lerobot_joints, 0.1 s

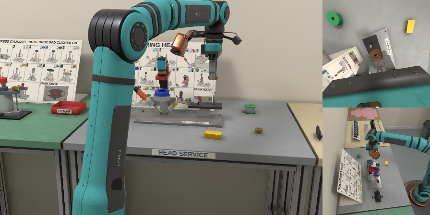R joints 1 7 84 0 89 -108, 731 -16 178, -1 0 -100, -96 -28 1, 35. Camera -568 -568 468, 82 49 -28, 51 -86 0
{"j1.pos": 1.4, "j2.pos": 7.1, "j3.pos": 84.4, "j4.pos": 0.0, "j5.pos": 88.6, "j6.pos": -107.5, "grip.pos": 32}

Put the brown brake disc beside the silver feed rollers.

{"j1.pos": 1.5, "j2.pos": 9.0, "j3.pos": 85.9, "j4.pos": -0.1, "j5.pos": 84.8, "j6.pos": -107.8, "grip.pos": 23}
